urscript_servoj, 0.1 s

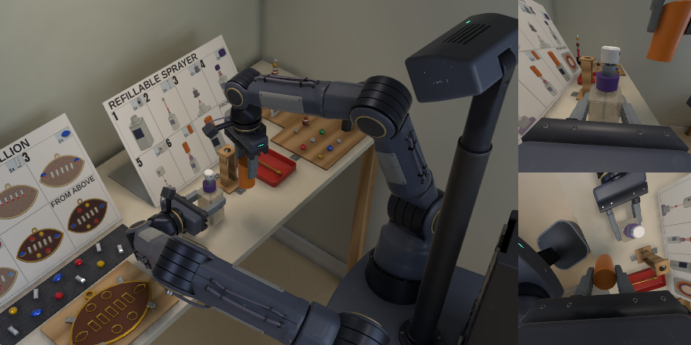R joints -65 41 -73 90 20 75 112, 456 -136 194, 0 0 -100, 88 -48 0, 37. L joints 0 73 15 64 52 68 55, 546 -122 71, -22 -97 -14, -98 22 0, 49. Torso joints 497. Base. Camera -91 856 1214, 34 -66 -67, -89 -46 0
servoj([-1.1420, 0.7215, -1.2741, 1.5705, 0.3419, 1.3153, 1.9473]) # right
rq_move(169) # right
servoj([0.0044, 1.2657, 0.2684, 1.1239, 0.9060, 1.1821, 0.9624]) # left
rq_move(141) # left
set_torso([0.497])
set_base([0.000, 0.000, 0.0000])

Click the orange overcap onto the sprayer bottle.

servoj([-1.0288, 0.7757, -1.2280, 1.3500, 0.3695, 1.4529, 1.9624]) # right
rq_move(191) # right
servoj([0.0040, 1.2649, 0.2683, 1.1229, 0.9062, 1.1828, 0.9643]) # left
rq_move(163) # left
set_torso([0.496])
set_base([0.000, 0.000, 0.0002])
